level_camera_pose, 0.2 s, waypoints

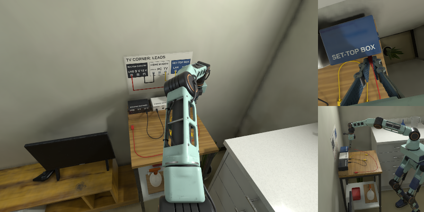R 220 611 783, -2 98 17, 98 -1 22, 12. Base. Camera 698, 0 63 78, 100 0 0
R555653446498598517598499522012 B500500500

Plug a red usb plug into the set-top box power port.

R555653445498599516598499522000
